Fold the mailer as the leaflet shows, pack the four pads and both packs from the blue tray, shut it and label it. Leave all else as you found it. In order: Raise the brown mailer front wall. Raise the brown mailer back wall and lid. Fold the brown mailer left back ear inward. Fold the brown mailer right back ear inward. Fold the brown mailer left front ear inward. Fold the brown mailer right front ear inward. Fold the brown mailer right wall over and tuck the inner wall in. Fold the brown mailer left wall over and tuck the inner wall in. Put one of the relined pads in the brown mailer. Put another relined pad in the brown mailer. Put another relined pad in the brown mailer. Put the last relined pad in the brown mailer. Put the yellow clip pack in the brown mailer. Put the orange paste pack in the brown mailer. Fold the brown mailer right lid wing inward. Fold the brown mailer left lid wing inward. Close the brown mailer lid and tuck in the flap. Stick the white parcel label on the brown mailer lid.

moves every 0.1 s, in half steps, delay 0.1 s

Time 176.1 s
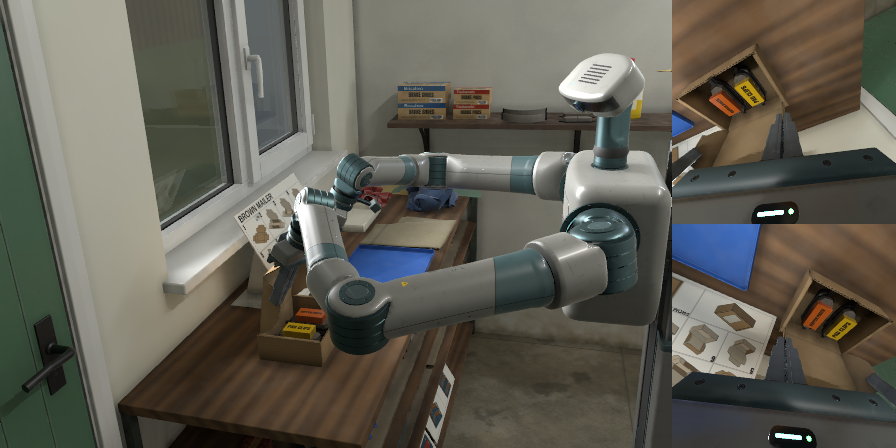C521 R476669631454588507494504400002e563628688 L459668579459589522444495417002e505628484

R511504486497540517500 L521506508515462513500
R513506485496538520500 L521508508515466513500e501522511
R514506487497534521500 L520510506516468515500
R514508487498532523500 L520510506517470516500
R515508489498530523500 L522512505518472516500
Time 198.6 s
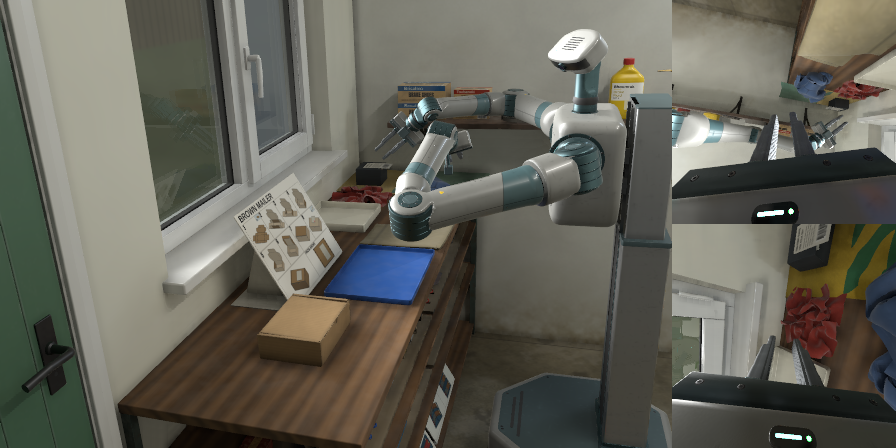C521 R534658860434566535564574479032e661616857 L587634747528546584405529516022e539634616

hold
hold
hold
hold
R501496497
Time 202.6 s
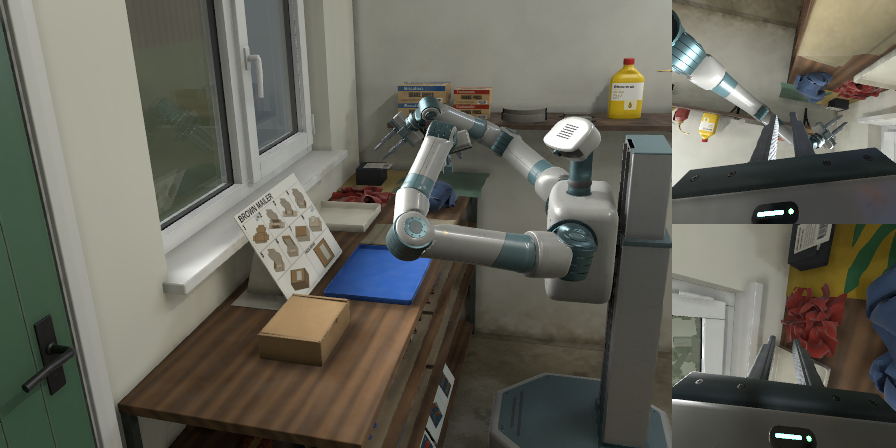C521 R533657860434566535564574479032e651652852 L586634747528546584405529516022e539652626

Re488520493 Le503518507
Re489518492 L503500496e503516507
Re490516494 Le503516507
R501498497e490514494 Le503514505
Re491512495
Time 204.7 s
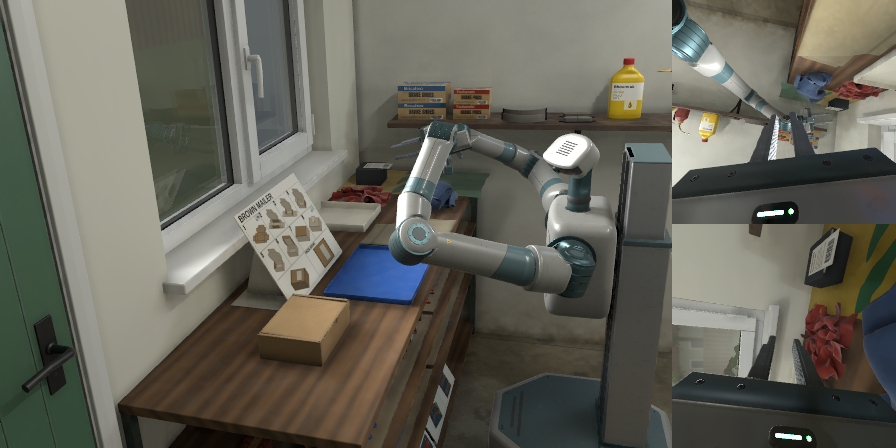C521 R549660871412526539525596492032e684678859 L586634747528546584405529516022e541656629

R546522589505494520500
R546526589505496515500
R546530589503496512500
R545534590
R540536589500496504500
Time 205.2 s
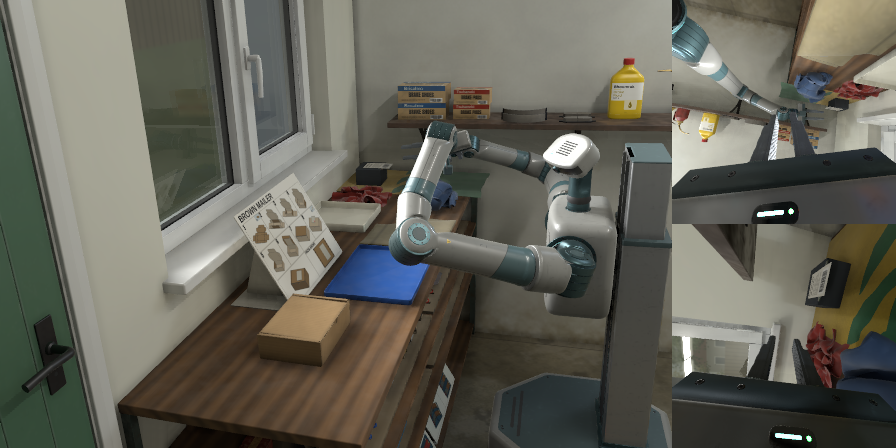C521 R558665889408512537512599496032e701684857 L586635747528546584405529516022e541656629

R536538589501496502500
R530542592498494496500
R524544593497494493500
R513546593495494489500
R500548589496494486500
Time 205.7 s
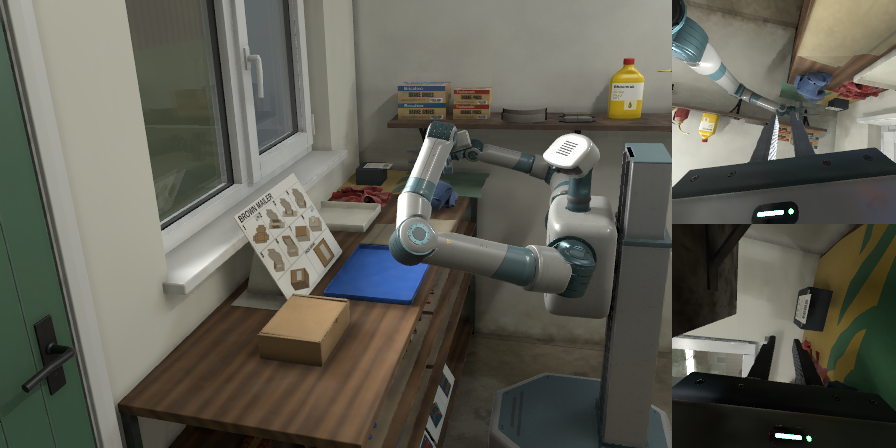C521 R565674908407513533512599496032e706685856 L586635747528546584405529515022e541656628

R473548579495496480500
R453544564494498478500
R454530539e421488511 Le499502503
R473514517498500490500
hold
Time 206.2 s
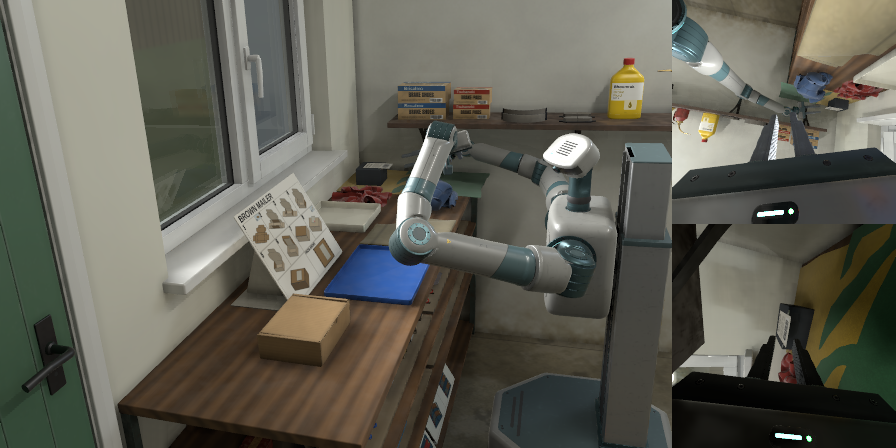C521 R560684924408525529524597492032e692685858 L586635747528546584405529515022e541656628

hold
hold
hold
hold
hold
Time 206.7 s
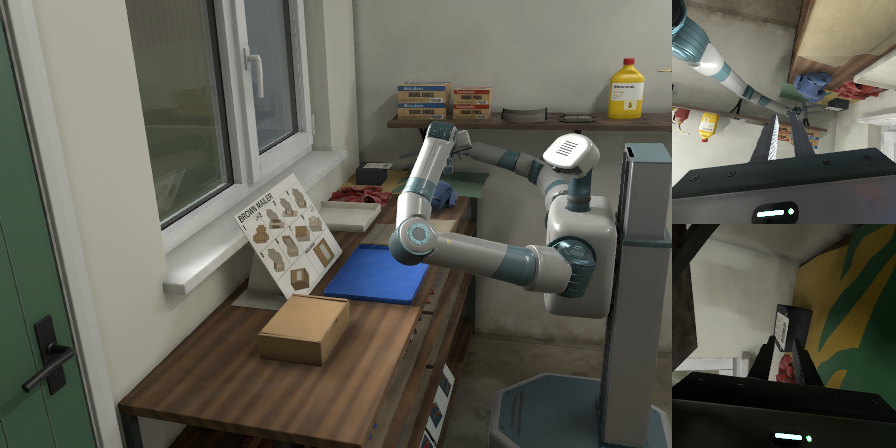C521 R559685925408527530526596492032e690683858 L586635747528546584405529516022e541656628

R499496498
hold
hold
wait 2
R478512504
R454526511499500498500
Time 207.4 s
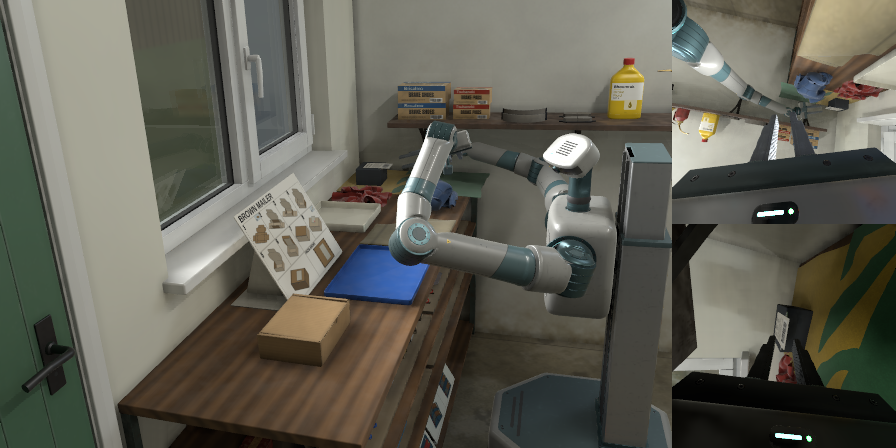C521 R559684925408527530525596492032e690683858 L586635747528546584405529516022e541656628

R444528513
R451516512
R464504508500500500500
R469496508
R469498508
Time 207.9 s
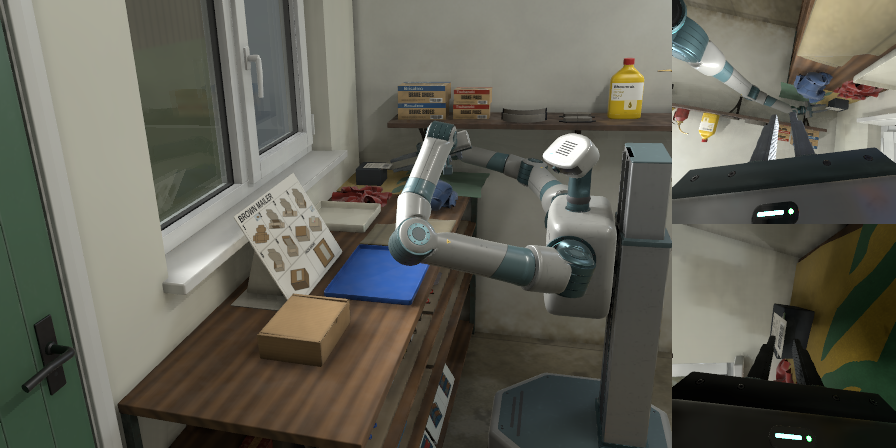C521 R549689928408528529526596492032e680684859 L586635747528546584405529516022e541656628

R470498507
R478498504
hold
hold
hold
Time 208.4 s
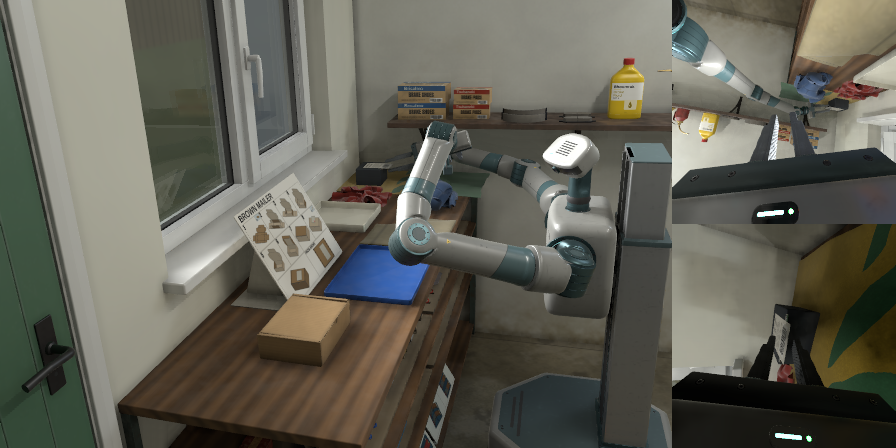C521 R544689929408528529526596492032e673684859 L586635747528546584405529515022e541656628

R501496497500500500468 L502498499500500500510
hold
hold
hold
L501500497
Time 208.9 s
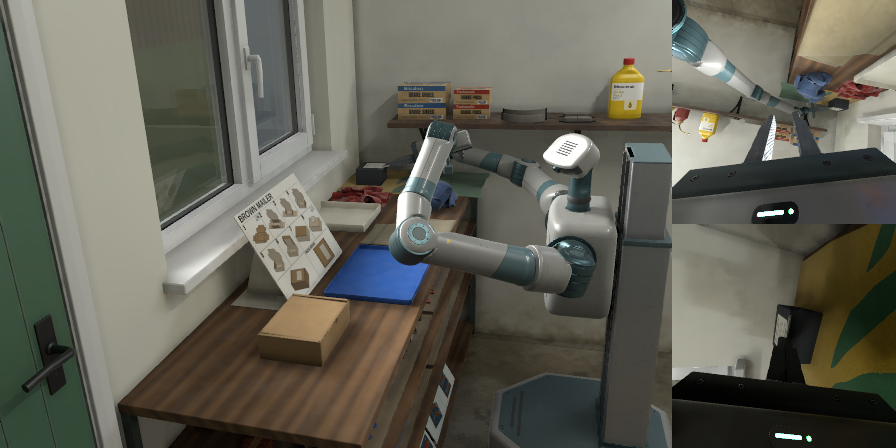C521 R544688929408527529525596492000e673684859 L586634747528546584405529515032e541656629

hold
hold
hold
R503506496
R505500496501500497500
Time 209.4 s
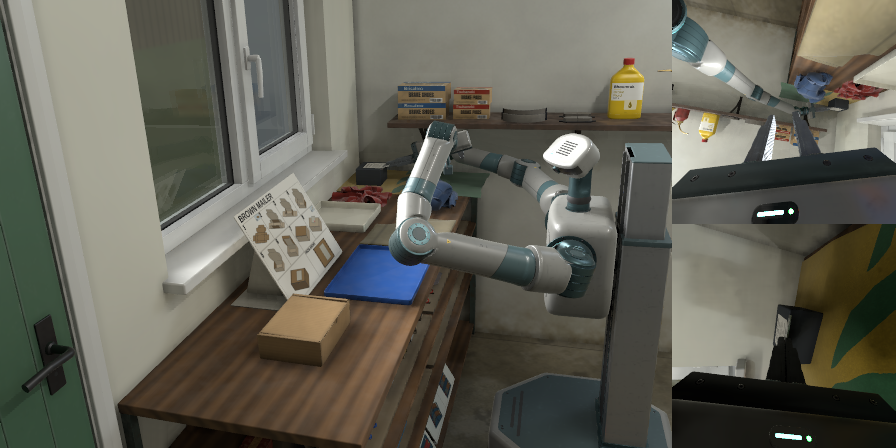C521 R544688929408526529525597492000e673684859 L586635747528546584405529515032e541656629

R509492496 L496498497500498500500
R511484495500500500500 L465502488490488498500
R518474491 L431508475482476495500
R540462486503500507500 L404512466472468493500
R560458478506500513500 L393514462470464492500
R577462470507500519500 L389516462470462492500
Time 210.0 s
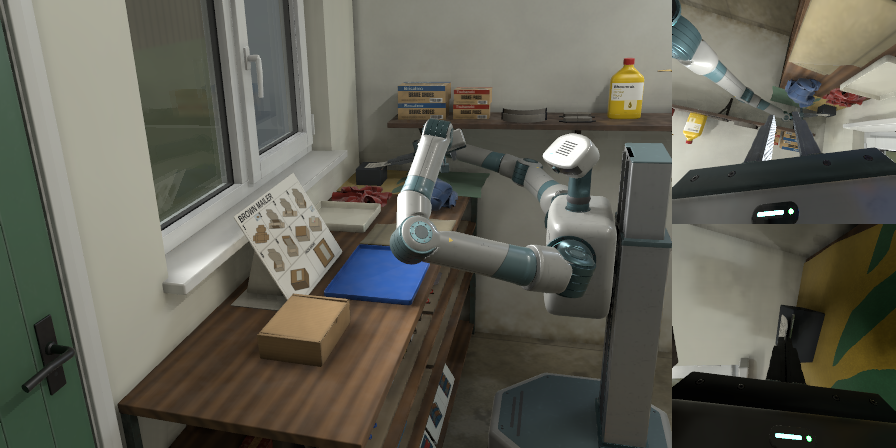C521 R547685929408525529524597492000e676683859 L577636744521552583405532504032e542653625

R584466462507500519500 L391514461470460492500
R581470451505500515500 L390514459468460493500
R574474441503500512500 L389514457468460493500e520456495
R555472430502500510500 L389516457468462493500e519456502
R535468419502502508500 L389516457469462495500
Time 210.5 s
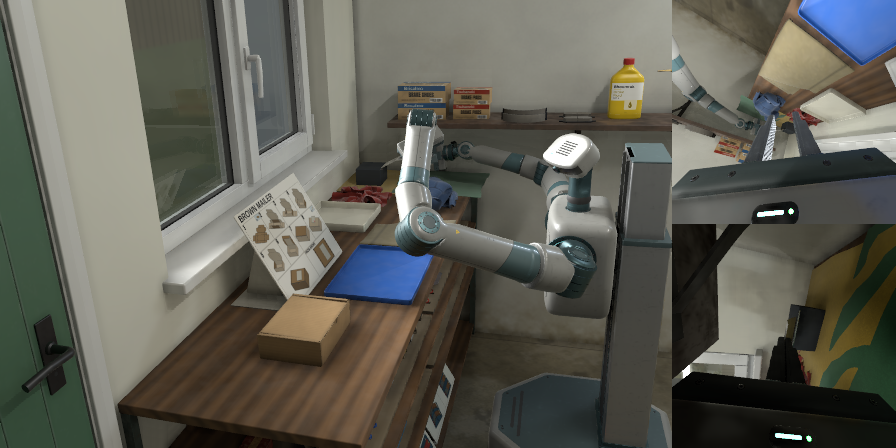C521 R562679921406513531513599496000e698685858 L555639737504568573411535472032e545646622

R509462412503502505500 L392516458469462495500
R492458409502504504500 L393520460469460495500
R482456411 L395528466468460493500
R478456411500502500500 L397536469468460493500
R476458412 L398544475468460493500
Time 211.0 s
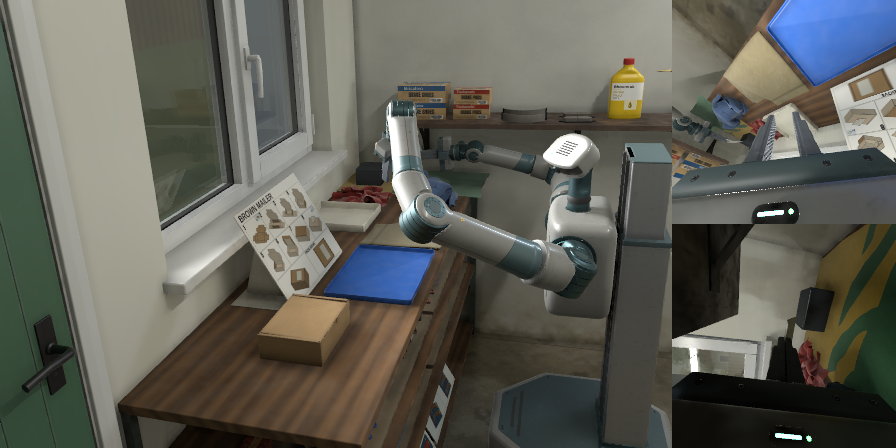C521 R565672905406510534509600497000e707685856 L533643729490583555424530442032e548639625

R473460411499500498500 L399552479469462495500
R474460413498500496500 L401558483469462495500e504488564
R472460409498500496500 L405564485469462495500
R472462394497498493500 L405566487469460495500
R469464379498498490500e448484507 L408568488469460495500
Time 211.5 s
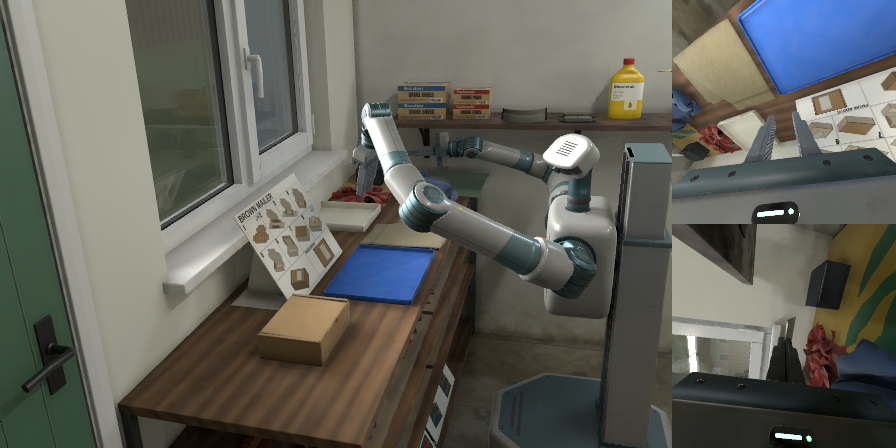C521 R559664887407511534511599496000e702684857 L512654725484593532444518419032e549636636

R468466367497496488500e439474507 L406570489469462495500
R467466361497496488500e429474509 L413566488471464494500
R466470359498496490500e421470506 L438548492479474497500
R466476357496496491500e414472505
R464480358497496493500e408468502 L490508498495494503500
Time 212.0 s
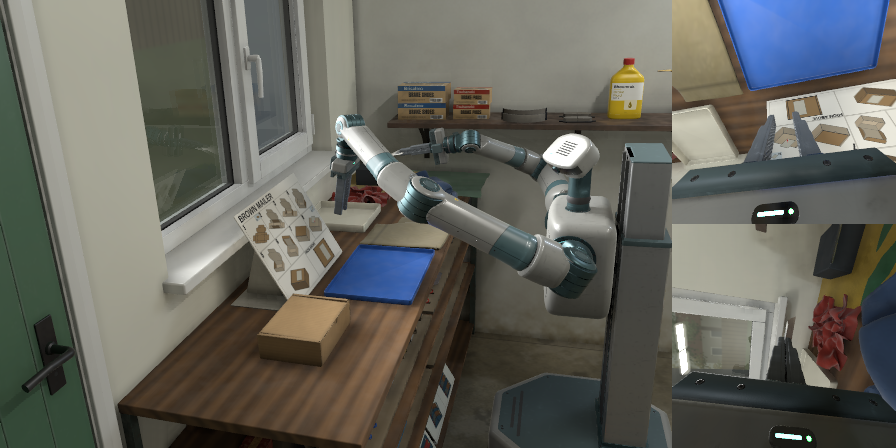C521 R553658862407519532518598494000e690680858 L494667723484598508467502406032e550637655

R465482355497498495500e402464498
R464490358499498494500
R462496359
R462496359
R461498357499500498500
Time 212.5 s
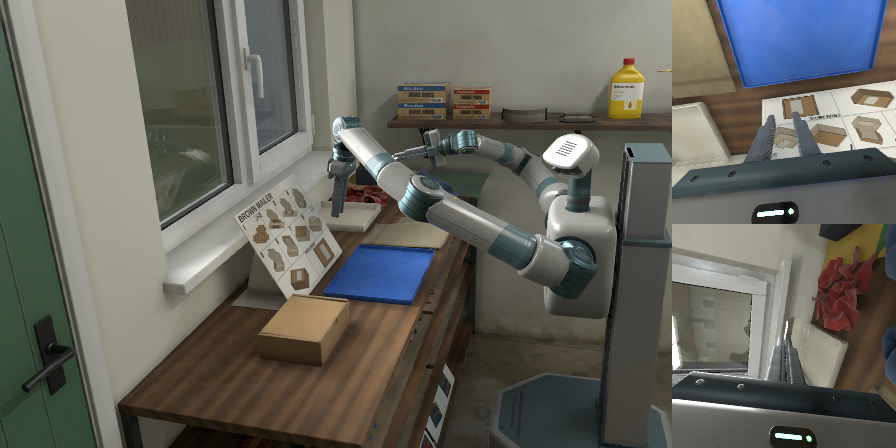C521 R545655833408524530523597493000e671673858 L492668723483598505470500405032e550638658

R462496359498500496500e370454464
R462498359e368450454
R462496359e367448443
R463498356499500498500e365452435
R463500356498500496500e366456426
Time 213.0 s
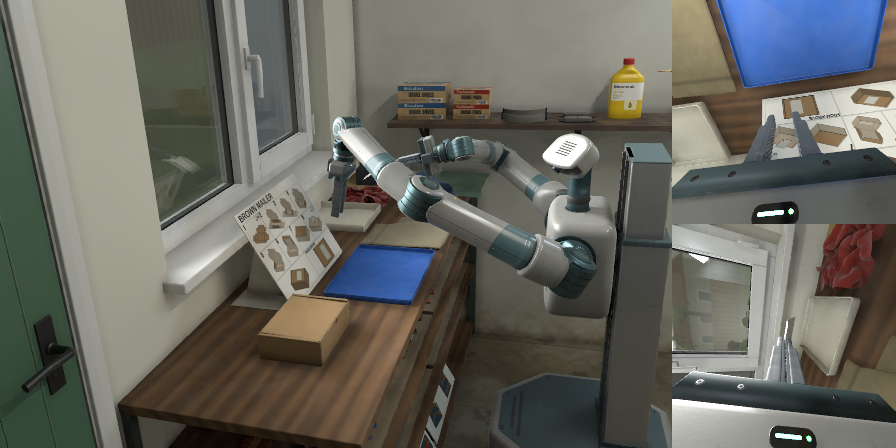C521 R537655805408526530524597492000e645664851 L492668723483598505469500405032e550637658

R464502358e370456418
R464504358
R465510360
R464514358
R465520360
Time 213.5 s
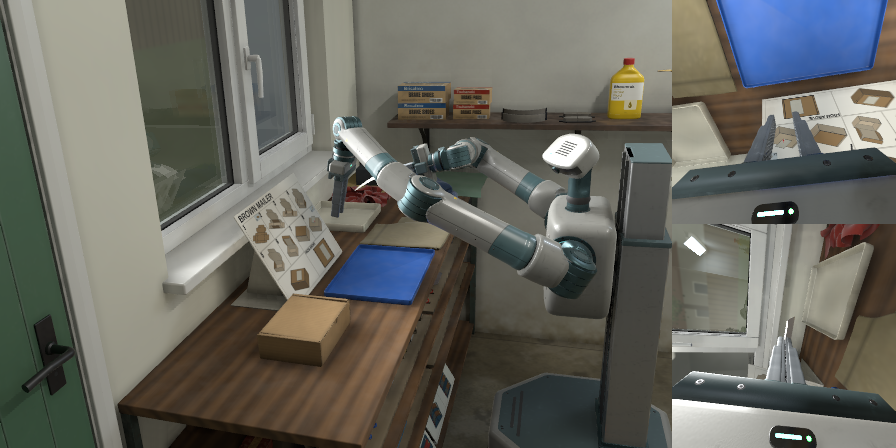C521 R529656776409527530526596491000e619655834 L492668723483598505469500405032e550637658

R465520360e397482385
R466522359e404486382
R466522359e415482376
R468522367e435466380
R479514404e461466412
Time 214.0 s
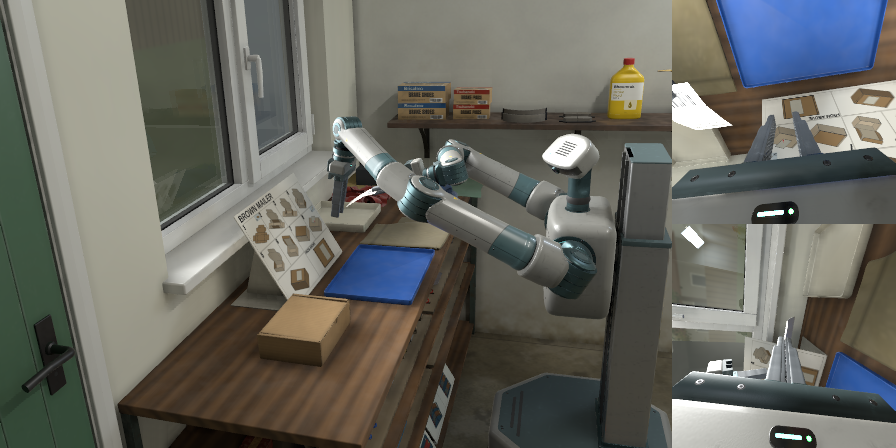C521 R521661748409528530526596491000e597650810 L492668723483598505469500405032e550637658

R490506447
hold
hold
hold
hold
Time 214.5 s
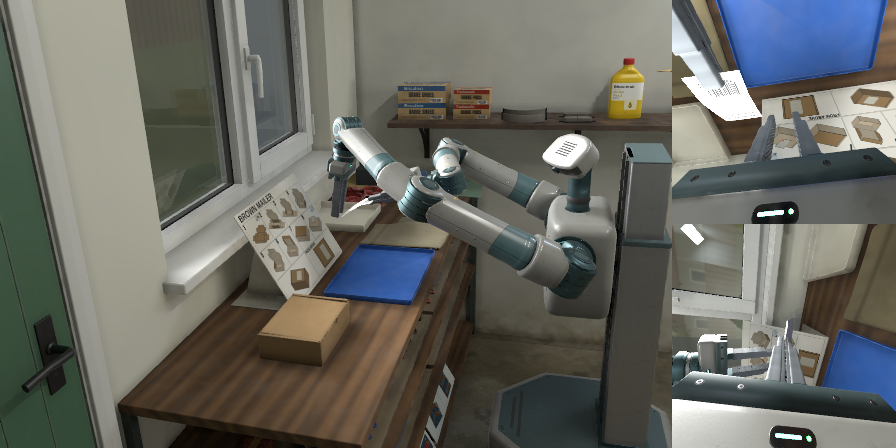C521 R518663736409527530526596491000e592646799 L492668723483598505469500405032e550637658

hold
R503498501
R504498503 L502498499
hold
hold
L502498499
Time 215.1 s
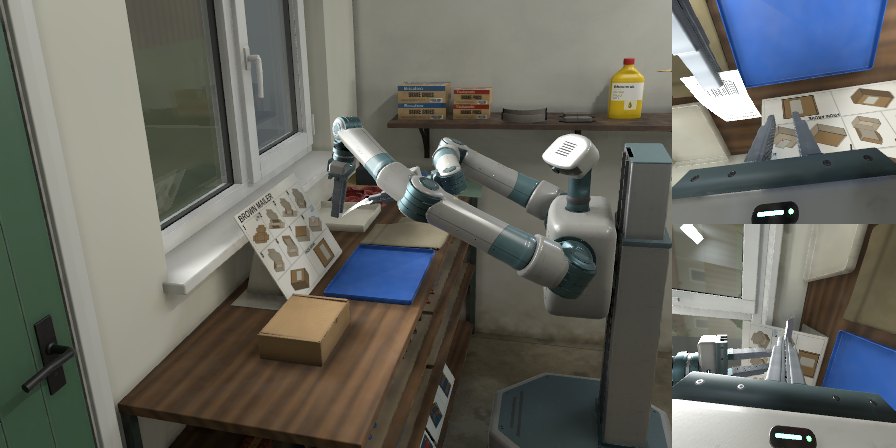C521 R518663736409527530526596491000e593646800 L492668723483598505469500405032e550637658

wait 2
B500502500
B500507500
B499515500
B499524500
R502498495 B498533500
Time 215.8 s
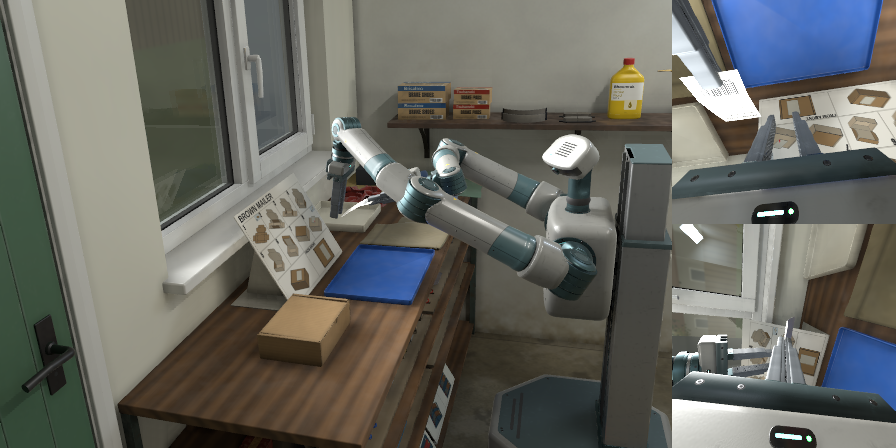C521 R517663733408527530526596491000e592646797 L491669720483598505469499405032e550637655

B498540499
B498547499
B498554499
B498560499
B497564499
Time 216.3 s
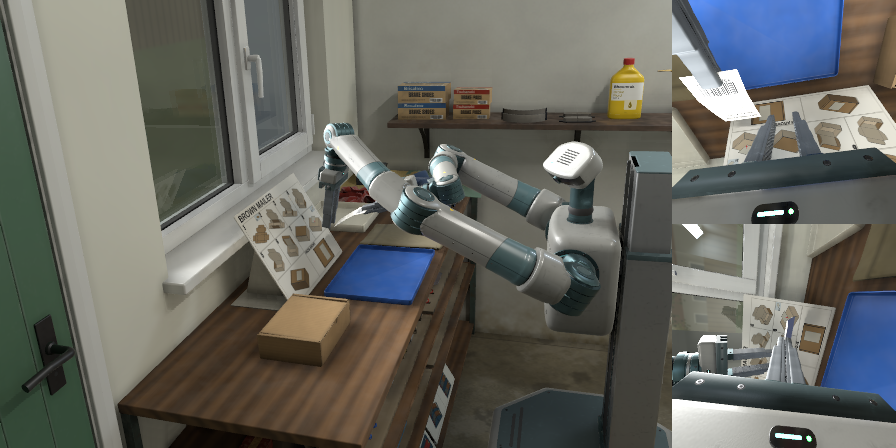C521 R511663711409527530526596491000e587646777 L485668698483598505469499405032e544637635

B497568500
B496572500
B497574499
B497576499
B497576499
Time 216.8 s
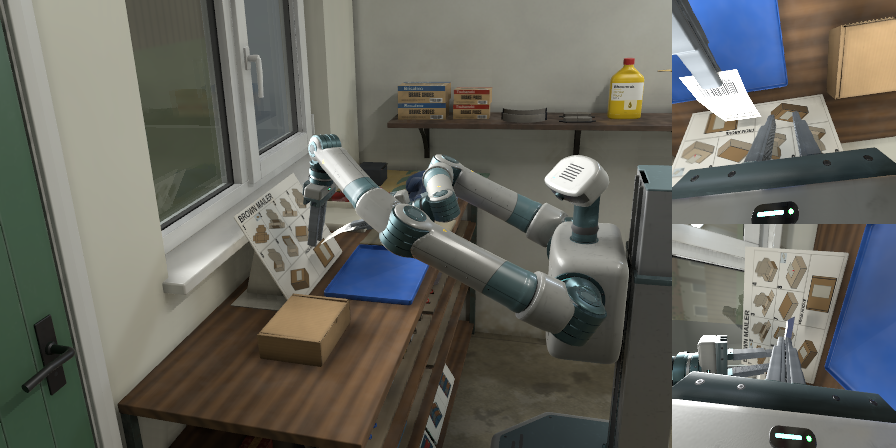C521 R502663676409527530526596491000e578646743 L476668663483598505469500405032e535637601

B497575499
B497573499
B497571499
B497568499
B497564499
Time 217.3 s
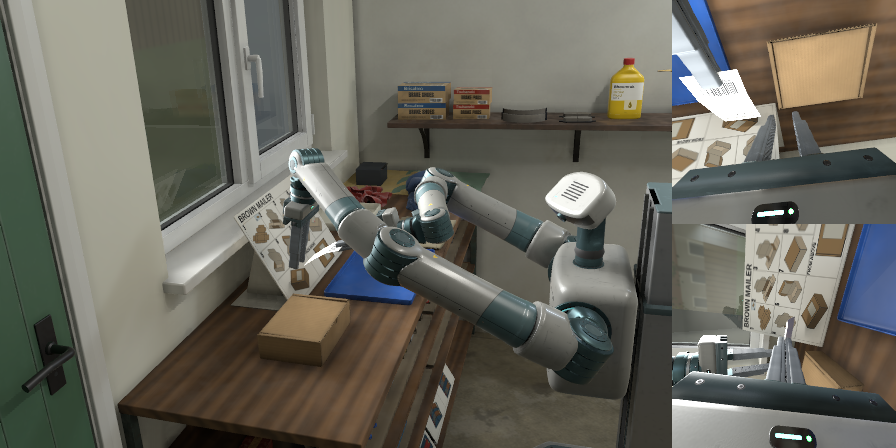C521 R492663641409527531526596491000e568646707 L466668628483598505469500405032e525637565

B497558500
B497552500
B498545500
B498538499
B499530499
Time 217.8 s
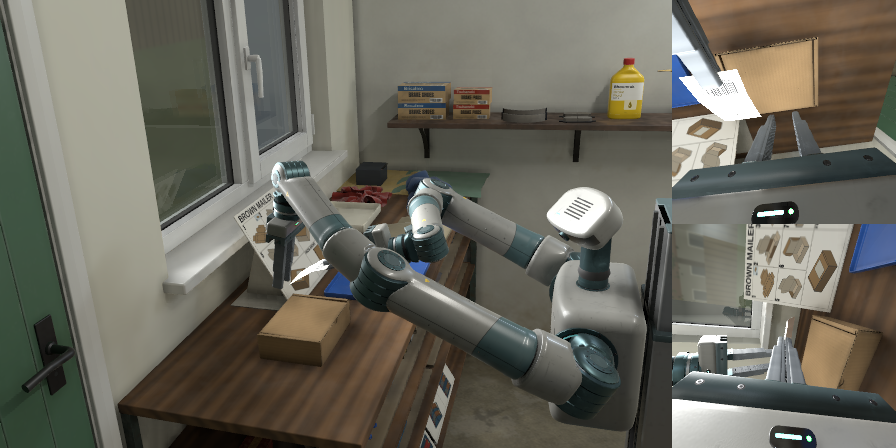C521 R485663614409527531526596491000e561646679 L459668601483598506468500405032e517637538

B499522500
B500514500
hold
hold
hold
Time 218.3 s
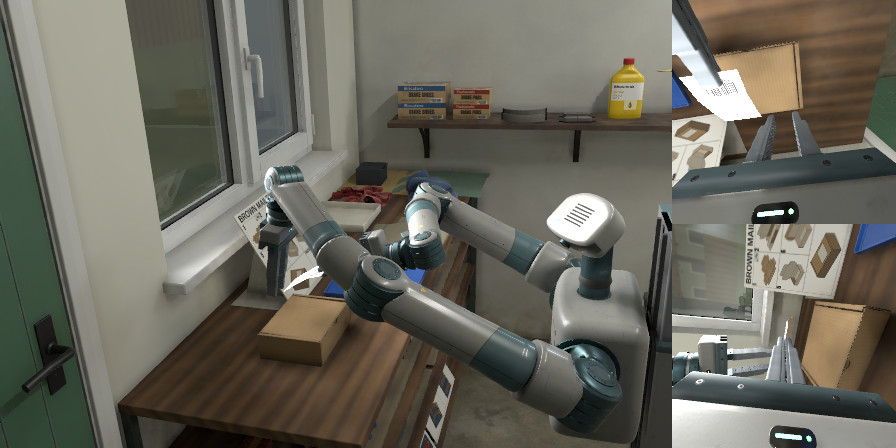C521 R483663607409527531526596491000e558646670 L456669594483598506468500405032e514637528

hold
hold
hold
hold
R502502499
R501518497
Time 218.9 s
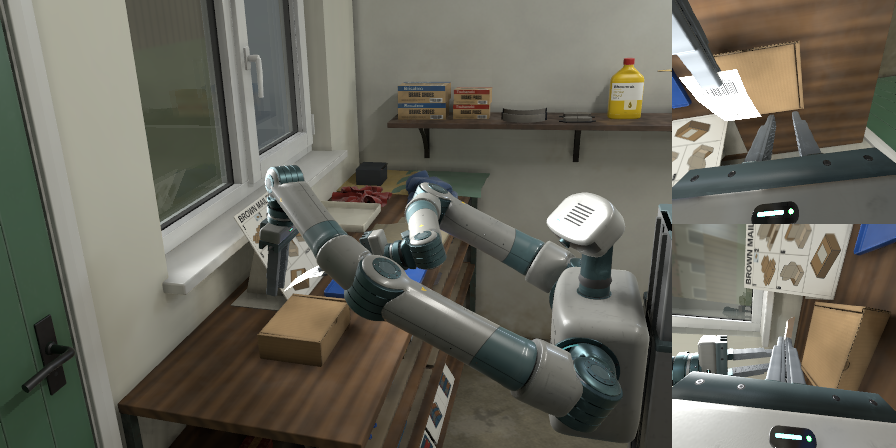C521 R483663607409527531526596491000e558646670 L457668594483598505468500405032e514637528

R502540495
R501556493
R500564491
R498564492
R498564492
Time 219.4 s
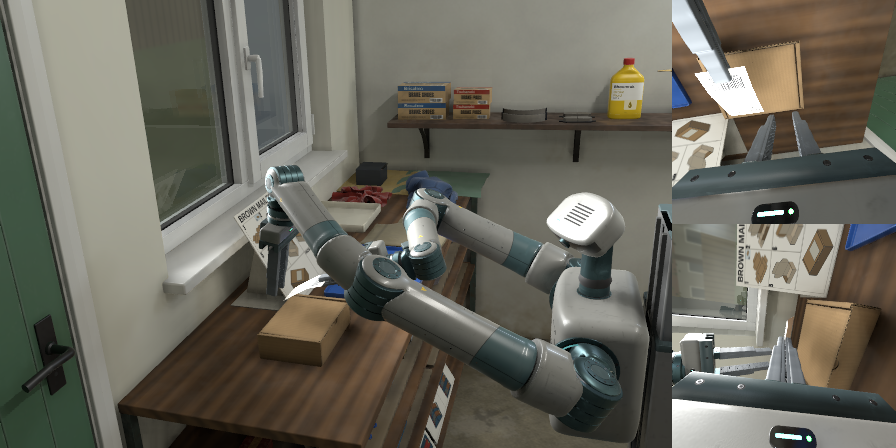C521 R483671606409527531526596491000e556650669 L456668594483598505468500405032e514637528

R500556496500498500500
R501546497 L504500503
R502538499 L512514521
R503534501e495518498 L520530542
R503534501 L526544559
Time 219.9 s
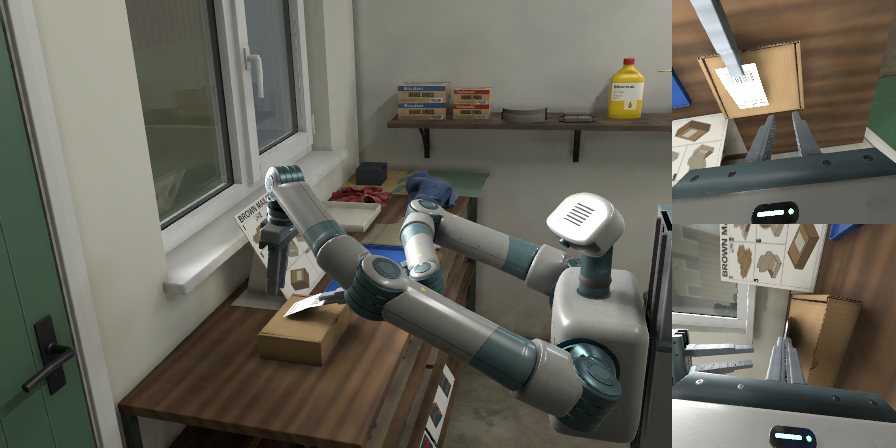C521 R482682605409527530526596491000e553657669 L457669595483598505468500405032e514638529

R503532501 L526550565
R504522498 L527550567
R502512499 L525554563
L521562550
L515568533
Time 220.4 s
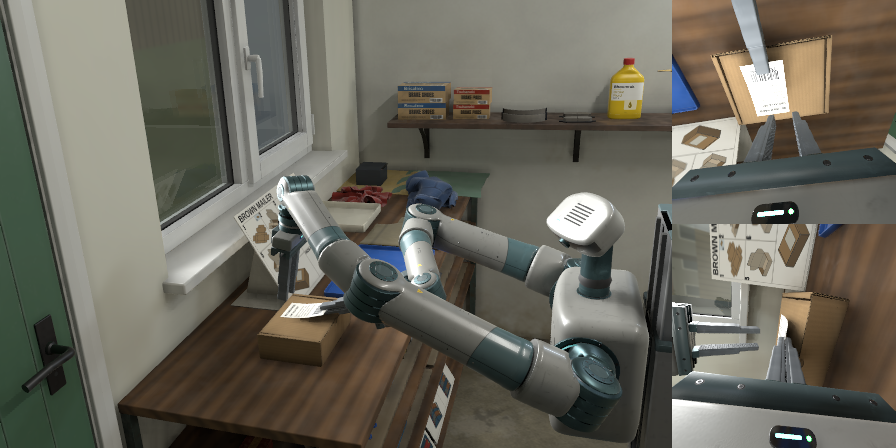C521 R482688605409527530526596491000e552660669 L462679607483598505468499405032e513643535

R502498499 L510564515e484534494
L504550505
L504538500502500499500
L504530498
L502520499
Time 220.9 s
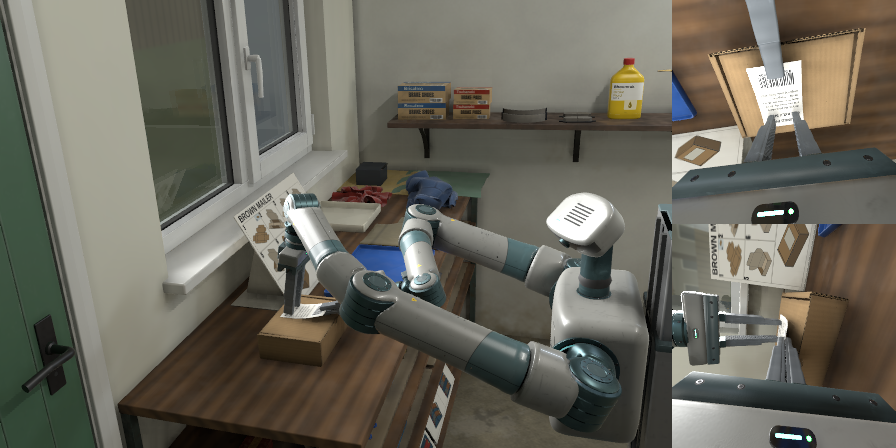C521 R482688605409527530526596491000e552660669 L463691612483598505468500405032e511649535

hold
hold
R500498500500500500514
R500494500500500500508
hold
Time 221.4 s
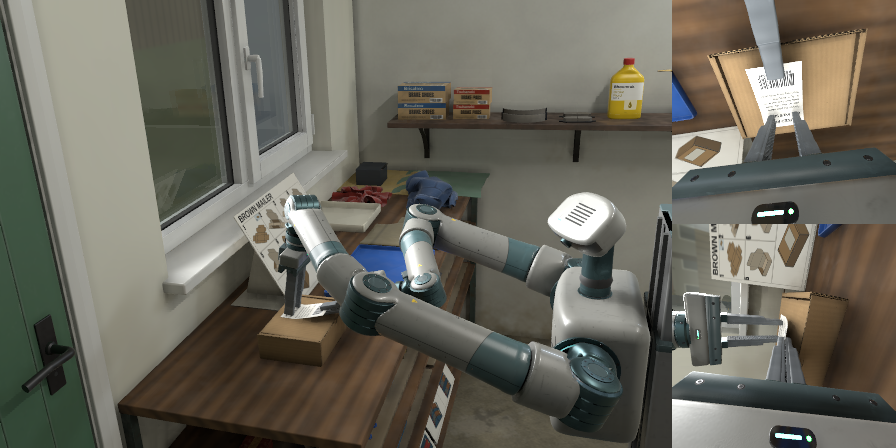C521 R482688605409527530526596491000e552660669 L464691612483598506468500405032e510649534

R504494498
R515494495
R531490490e503474488 L499518498
R542486487e508452483 L499498498
R547482491e518430487 L499478498
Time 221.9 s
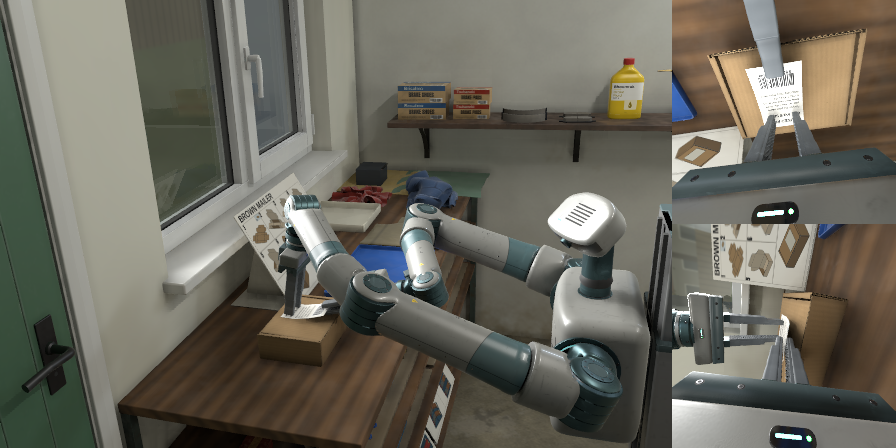C521 R484687605409527530526596491007e552659668 L464691612483598506468500405032e510649534

R547476524496492495500e548432541 L502472499
R549468561490484494500e583452605 L507474497
R551460593486476489500 L539484488
R550458607484472490500e636518679 L564496481
R549458608484470490500e653538678 L561506480
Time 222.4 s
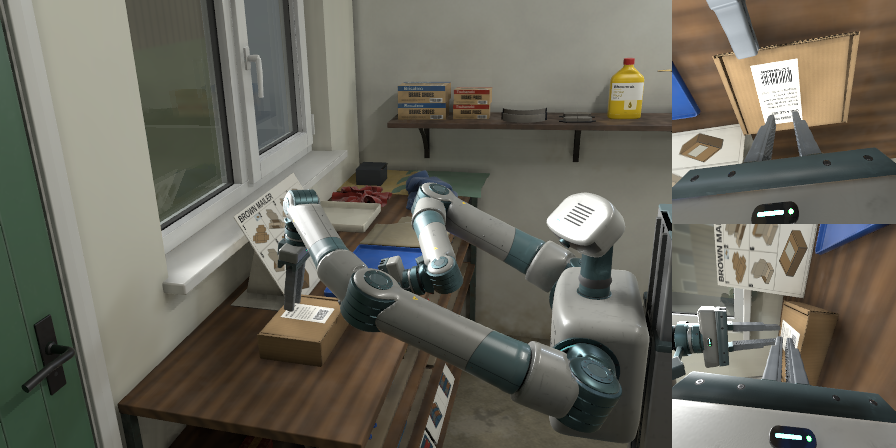C521 R494682611408531522529595490007e563648679 L465688611483598506468500405032e511647534

R548456606484470490500 L540512486
R549456608484470490500 L517520494
R547456608484472490500 L505524497
R549456608484472490500 L501524497
R547458599485472492500 L501522497
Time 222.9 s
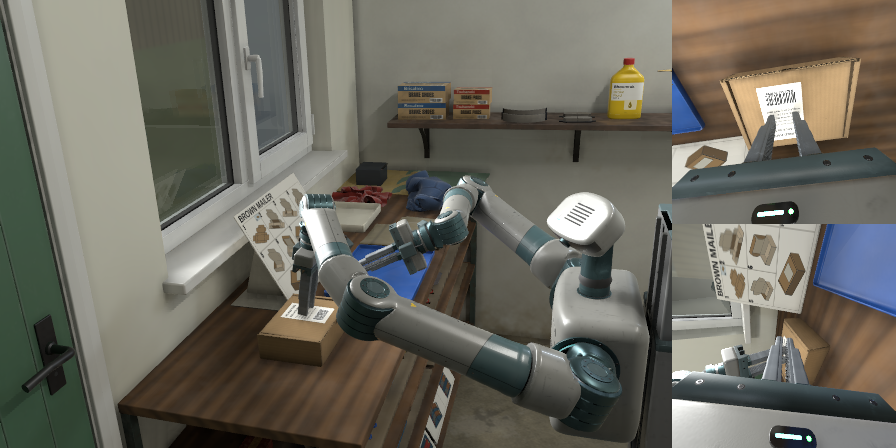C521 R503674633408539499539591486007e597655712 L472691609483598506468500405032e509648527

R534468572488480494500 L501520497
R518482538 L501516497
L501496497
L501476497
L501470497e510482511
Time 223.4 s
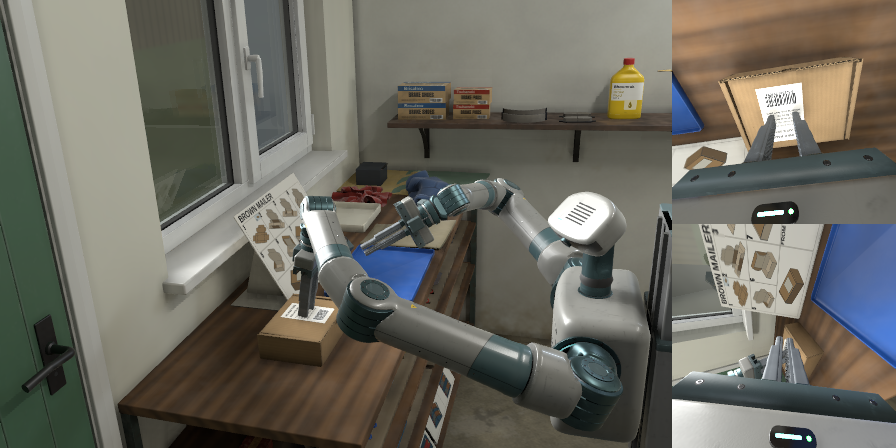C521 R509668647411542485544588485007e619662722 L472691609483598506468500405032e509649527

L509472496e508482503
L541484485e501486479
L572496475e496492458
L568506475
L545514483
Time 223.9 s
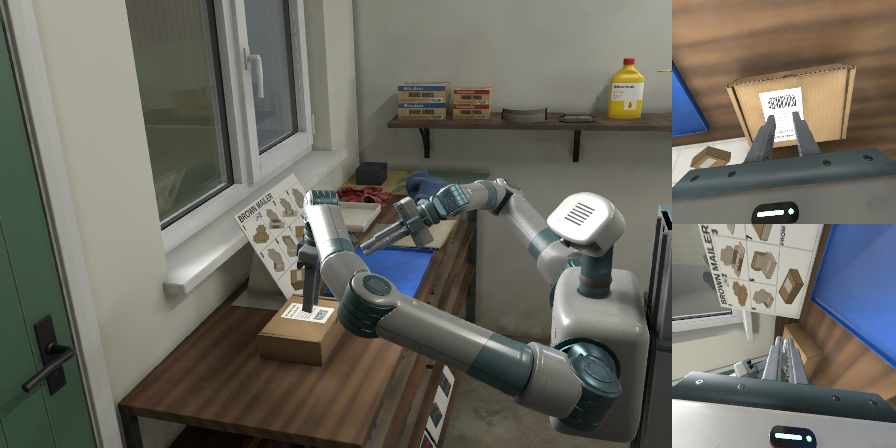C521 R509668647411542485545588485007e619662722 L477688608483598506469500405032e510646525

L518522491
L505526497
L501528497
L501526497
L503520496
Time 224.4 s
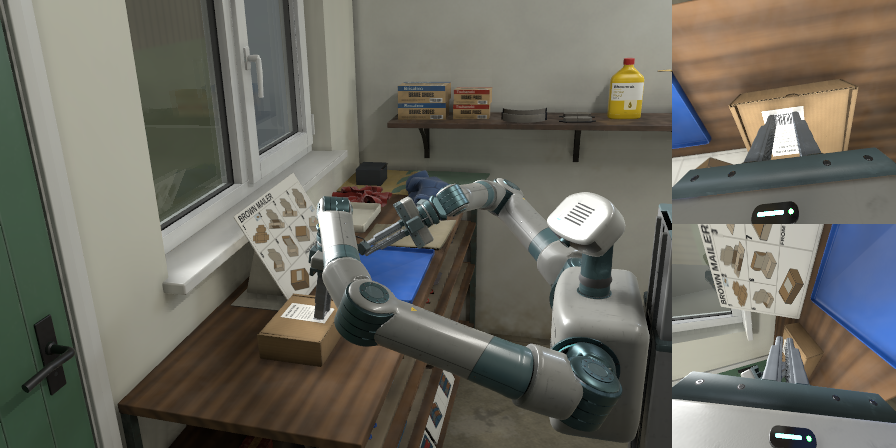C521 R509669647411543485545588485007e619662722 L482691606483598506469500405032e508647521

L501514497
L501482497
L501450497
L501442497
hold
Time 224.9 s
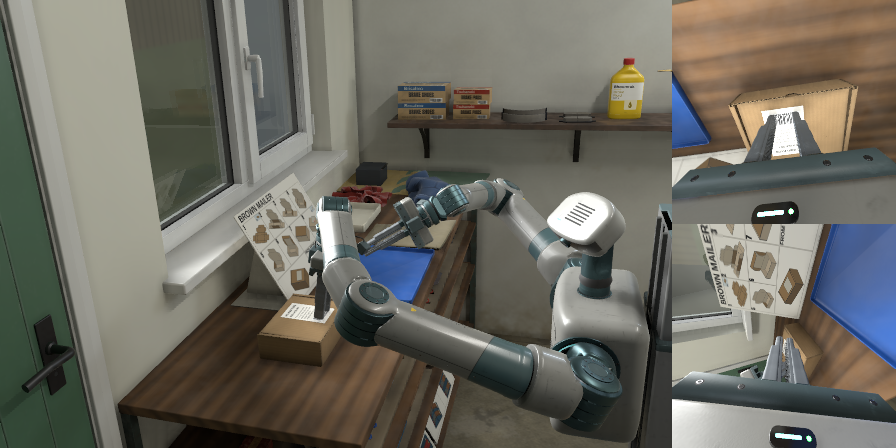C521 R509669647411543485545588485007e619662722 L482690606484598505468500405032e508647521

L504480498
hold
hold
hold
hold
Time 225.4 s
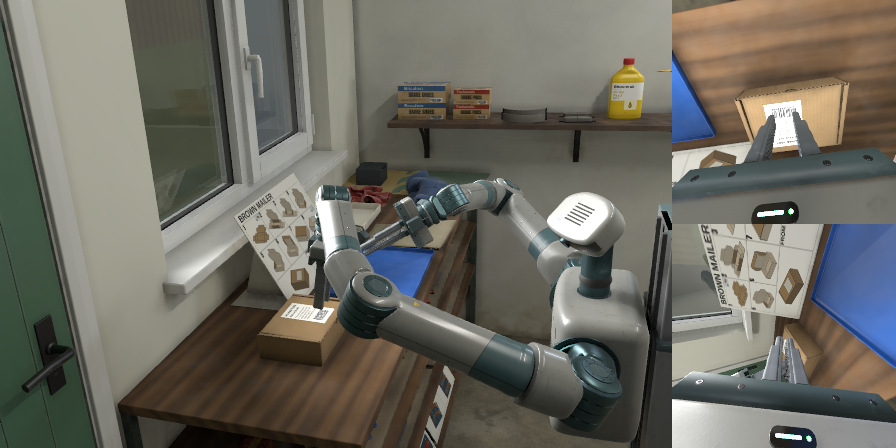C521 R509668647411542485545588485007e619662722 L482684606484598506468500405032e510644522

hold
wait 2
R501498497500500500540 L496480458500500500540
R501498497500500500540 L491460420500500500540e507470430
R502498495500500500540 L487442384500500500540e515454400
R502496495500500500540 L487436374500500500518e517456395
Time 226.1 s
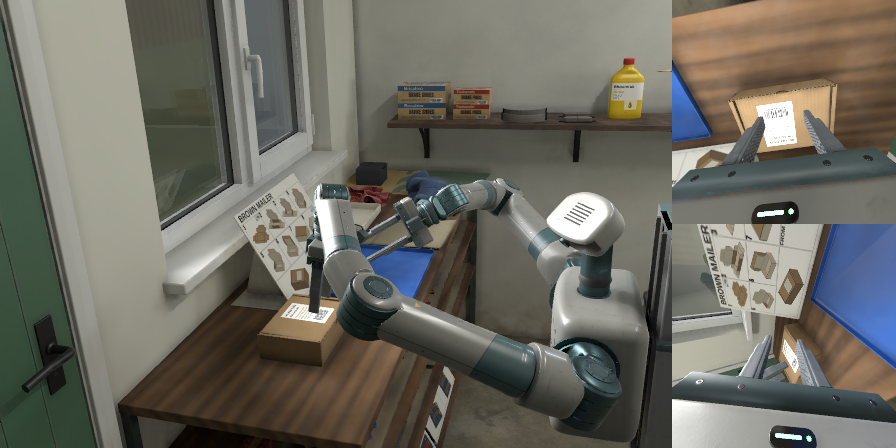C521 R509669647411543485545588485047e619662722 L481681599483598505468500405073e510643518

R503498496500500500535 L487436374e522458397
L485438374e526460401
L485438374e532462403
L487440380e536460412
L492456413e529470440
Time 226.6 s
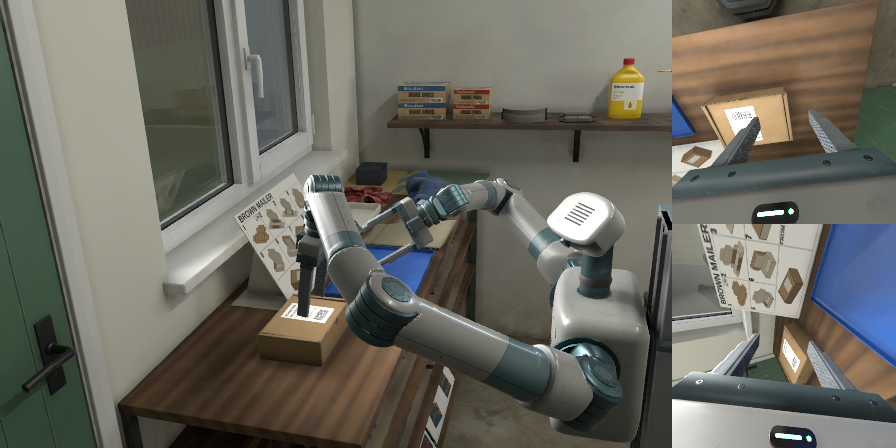C521 R509669647411543485545588484090e619662722 L478668574483598506468500405090e515633497

hold
L499492483
hold
hold
hold
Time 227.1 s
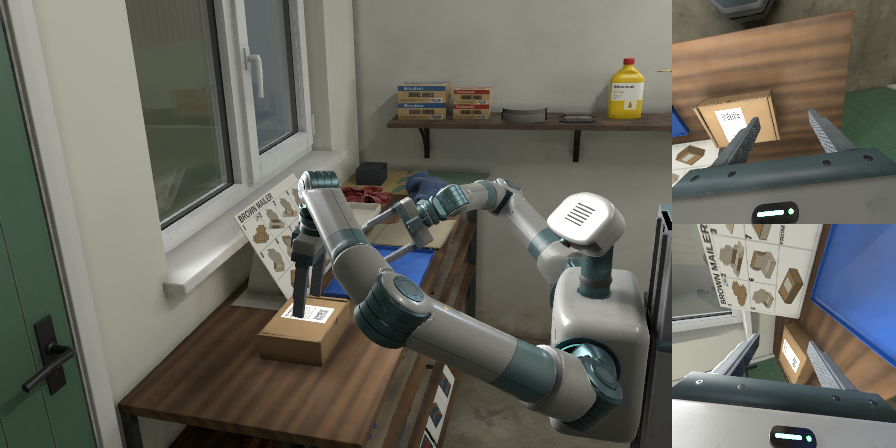C521 R509669647411543485545588484090e619662722 L477664565483598505468500405090e518629488

hold
hold
hold
hold
hold
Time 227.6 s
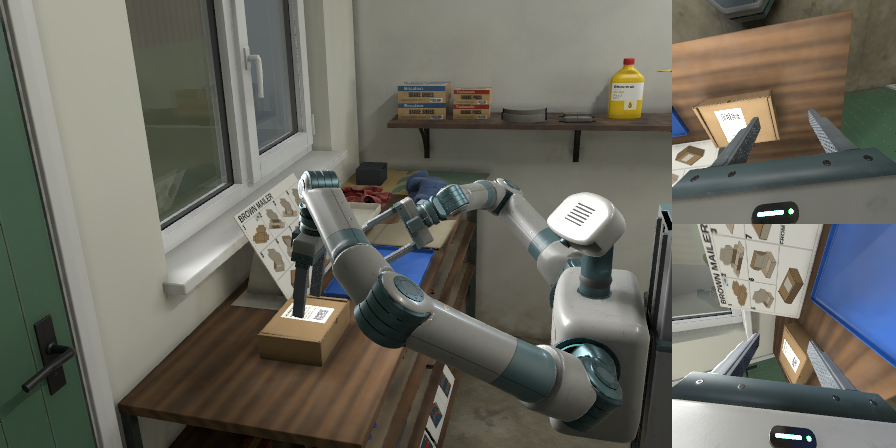C521 R509669647411543485545588484090e619662722 L477664565483598505468500405090e518629489

hold
hold
hold
hold
hold
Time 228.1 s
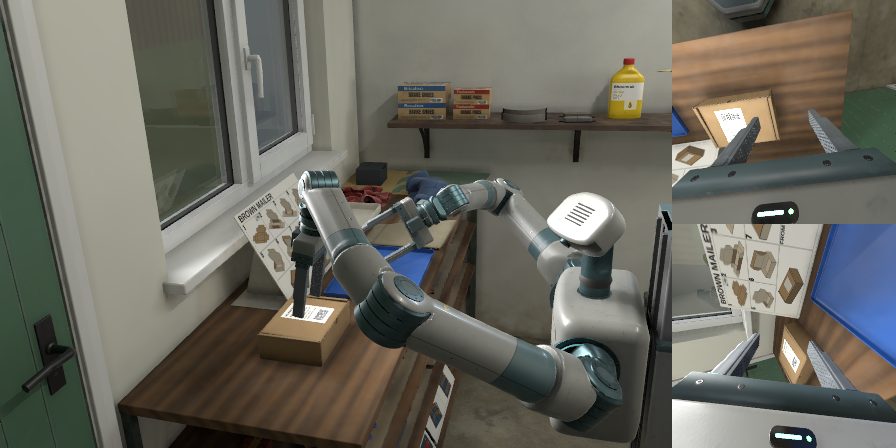C521 R509669647411543485545588484090e619662722 L477664565483598505468500405090e518629489

done
